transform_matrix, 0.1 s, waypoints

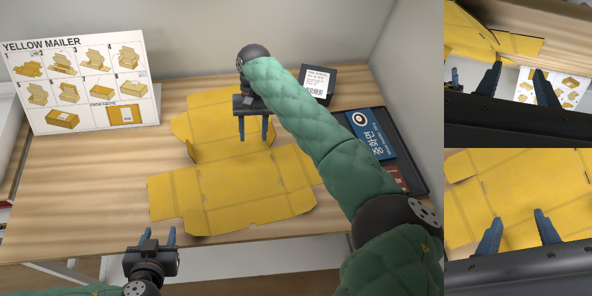R 760 -506 105, -47 10 -88, 20 98 0, 50. L 550 -214 95, 79 -16 -59, 20 98 0, 50. Base. Camera 298 -343 832, 52 -8 -85, -22 -97 -4
right matrix: -0.860 0.203 -0.468 0.760 0.177 0.979 0.100 -0.506 0.479 0.003 -0.878 0.105; gripper: 0.050
left matrix: -0.574 0.203 0.793 0.550 0.121 0.979 -0.163 -0.214 -0.810 0.003 -0.587 0.095; gripper: 0.050
base: 0.000 0.000 0.000

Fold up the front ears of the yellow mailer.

right matrix: -0.854 0.196 -0.482 0.770 0.170 0.981 0.097 -0.509 0.492 0.000 -0.871 0.102; gripper: 0.052
left matrix: -0.492 0.202 0.847 0.546 0.107 0.979 -0.172 -0.212 -0.864 0.006 -0.503 0.092; gripper: 0.053
